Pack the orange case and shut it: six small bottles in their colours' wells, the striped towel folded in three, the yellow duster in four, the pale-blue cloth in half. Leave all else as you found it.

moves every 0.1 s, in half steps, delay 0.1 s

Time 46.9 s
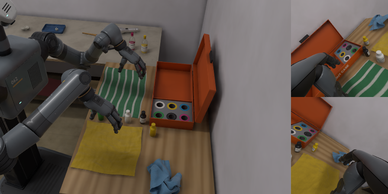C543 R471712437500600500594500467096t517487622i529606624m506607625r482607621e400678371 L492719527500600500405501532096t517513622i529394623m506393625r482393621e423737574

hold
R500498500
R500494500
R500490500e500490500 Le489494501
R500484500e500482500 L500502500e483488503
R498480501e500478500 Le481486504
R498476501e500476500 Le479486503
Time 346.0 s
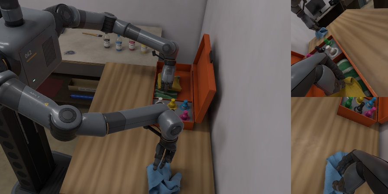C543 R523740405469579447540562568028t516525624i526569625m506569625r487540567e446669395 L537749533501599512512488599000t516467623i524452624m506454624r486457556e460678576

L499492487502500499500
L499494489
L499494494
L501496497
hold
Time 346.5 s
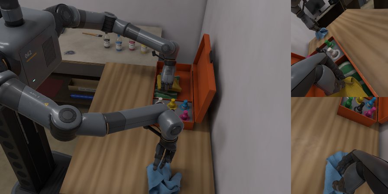C543 R523740405469579447540562568028t516525624i526569625m506569625r487540567e446669395 L537748531502599513512487598000t516467623i524452624m506454624r486457556e461677576

hold
L500500500502500499500
hold
hold
L499502498498502501500
L499506498498506501500
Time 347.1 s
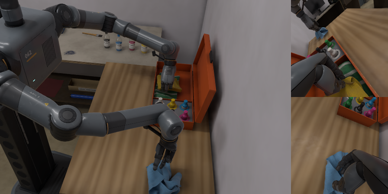C543 R523740405469579447540562568028t516525624i526569625m506569625r487540567e446669395 L537747531502599514512486598000t516467623i524452624m506454624r486457556e461677576

L502510499498508501500
L501512497498510501500
L501514497498512501500
L501514497497512499500
L501510497497510499500
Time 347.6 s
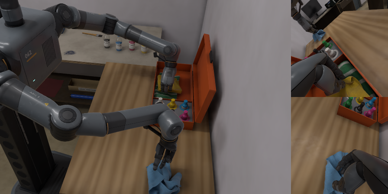C543 R523740405469579447540562568028t516525624i526569625m506569625r487540567e446669395 L537750530502599512520488597000t516467623i524452624m506454624r486457556e462679574

L502506499498508501500
hold
hold
hold
hold
Lt502484495i499506497m500504496r500500501
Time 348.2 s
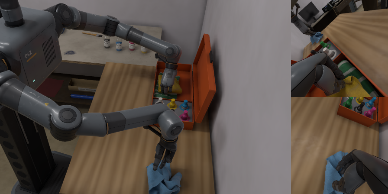C543 R523740405469579447540562568028t516525624i526569625m506569625r487540567e446669395 L537752530503599510525489596000t516467623i524452624m506454624r486457556e464680571

Lt501493498i500496500m500494499r500501505
L500500500498500501500t501501500i501488501m500485500r500502507
Lt500504501i501489500m500485501r500501506
Li501488500r500501505
Li501494500m500496501r500501504
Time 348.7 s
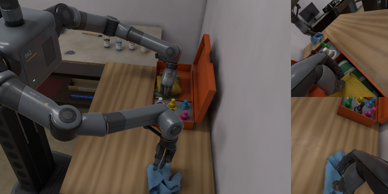C543 R523740405469579447540562568028t516525624i526569625m506569625r487540567e446669395 L537752530502600509525490596010t517467623i525441624m506439624r487459563e464680571

L499498498497500499500i500498500
L499494498r500500501
L500492500
L499488498
L498484497
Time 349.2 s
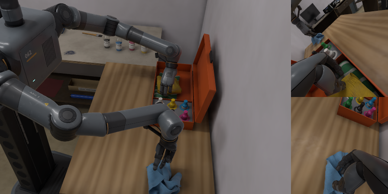C543 R523740405469579447540562568028t516525624i526569625m506569625r487540567e446669395 L537751530503600508525491596015t517469624i525438624m506437625r487460567e464680572

L499484498
L498484501
L497484511503496501500
L496488521504490500500
L496490525504488500500
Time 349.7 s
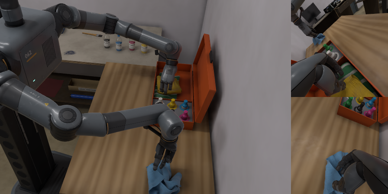C543 R523740405469579447540562568028t516525624i526569625m506569625r487540567e446669395 L537746531502600510523490597015t516469624i525438624m506437625r487460567e463678574

L495492528506490499500
L495496524504492500500
L496496518502494499500
L498498508502496499500
hold
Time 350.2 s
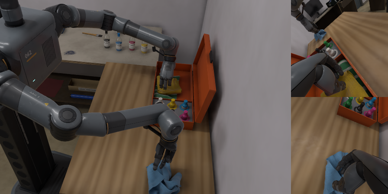C543 R523740405469579447540562568028t516525624i526569625m506569625r487540567e446669395 L536745537502599513516487598015t516469624i525438624m506437625r487460567e460676578

hold
L498504501
L497510499502498499500
L495516498
L492520498503498501500
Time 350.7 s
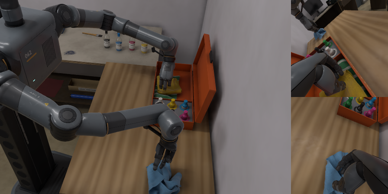C543 R523740405469579447540562568028t516525624i526569625m506569625r487540567e446669395 L535747537502599515514485598015t516469624i525438624m506437625r487460567e459676579

L490524499503496501500
L490524499504496500500e495502503
L492518507e496498505
L497510515
L500506521
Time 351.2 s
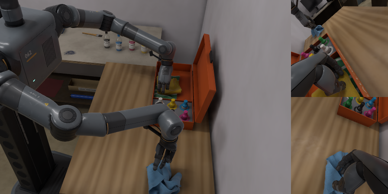C543 R523740405469579447540562568028t516525624i526569625m506569625r487540567e446669395 L533752538502599517512483598015t516469624i525438624m506437625r487460567e458677579

L503502521
L501500522
L501498522
L501498522
L503500521
